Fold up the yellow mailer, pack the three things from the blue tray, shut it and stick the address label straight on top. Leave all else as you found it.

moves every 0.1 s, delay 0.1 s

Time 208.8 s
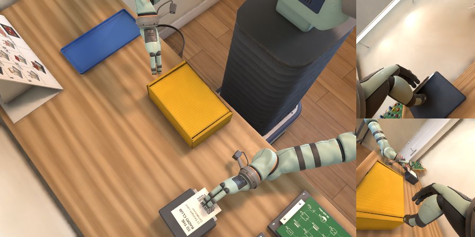C567 R483708381501597475510475404036t513515604i518564605m504564605e475647483 L520727283428547449539588526027t512480604i518441605m503441605e629702324

R502499499
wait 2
Lt500498500i500501500m500501500
Lt500495500i500505500m500505500
Lt500495500
Lt500495500i500505500m500505500
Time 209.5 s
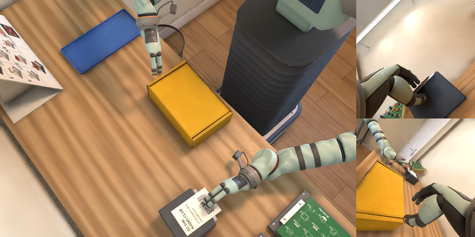C567 R483708380501597475510475404036t513515604i518564605m504564605e475647483 L520727283428547449539588526022t512478604i518443605m503443605e629702324

Lt500496500i500505500m500505500
Lt500496500i500505500m500505500
Lt500496500i500505500m500505500
Lt500496500i500505500m500506500
Lt500496500i500501500m500500499
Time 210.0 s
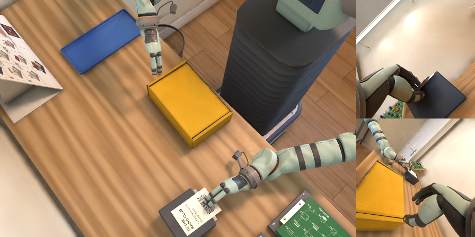C567 R483708380501597475510475404036t513515604i518564605m504564605e475647483 L520727283428547449539588526009t513472604i518450606m503450606e629702324

Lt500496500
Lt500496500i500499499m500499499
Lt500496500
Lt500496500
Lt500499500i500503500
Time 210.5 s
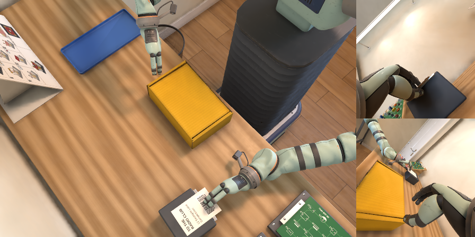C567 R483708380501597475510475404036t513515604i518564605m504564605e475647483 L520727283428547449539588526005t513466605i518449605m503449605e629702324

Lt500495498i499506499m500502499
hold
Lt501494497i500506498m500503499
Lt501495498i500507498m500504499
Lt501494498
